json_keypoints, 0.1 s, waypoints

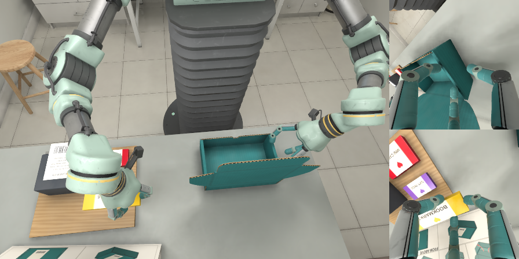R 588 -292 107, 1 0 -100, 86 51 1, 46, tips 0 -31 147, 25 14 146, -29 16 147. L 485 160 77, 0 -48 -88, 0 88 -48, 58, tips 0 37 146, 32 -19 147, -32 -18 147. Base. Camera 708 -139 697, -46 5 -89, 10 100 1
{"right": {"points": [586.5, -292.4, 226.9, 559.2, -309.0, 106.7, 615.9, -275.6, 107.2], "thumb": [0.0, -30.9, 147.0], "index": [24.8, 14.5, 146.0], "middle": [-28.7, 16.3, 146.8]}, "left": {"points": [484.3, 217.6, 182.0, 484.5, 193.9, 58.1, 484.7, 125.8, 95.4], "thumb": [0.0, 36.7, 146.4], "index": [31.9, -18.5, 146.8], "middle": [-32.0, -18.3, 146.7]}, "base": [0.0, 0.0, 0.000]}

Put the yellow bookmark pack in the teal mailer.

{"right": {"points": [554.9, -259.5, 227.7, 532.8, -271.9, 107.7, 576.8, -246.2, 107.7], "thumb": [0.0, -14.7, 141.7], "index": [10.4, 6.7, 139.8], "middle": [-10.5, 1.6, 138.8]}, "left": {"points": [483.9, 215.6, 178.7, 484.5, 194.9, 54.3, 484.9, 126.1, 89.9], "thumb": [0.0, 36.8, 146.3], "index": [30.5, -15.3, 147.1], "middle": [-34.7, -16.1, 147.2]}}
